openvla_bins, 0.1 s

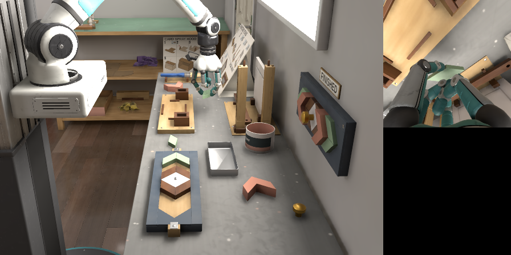R 62 -141 1634, 1 91 41, 99 4 -10, 27, tips 0 -22 147, -21 7 87, 12 17 147, -13 18 147, 14 5 113. Base. Camera 622, 0 -91 -41

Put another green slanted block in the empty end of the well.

124 137 108 128 144 136 20 128 128 128 128 128 128 128 128 128 128 128 128 128 128 128 128 128 128
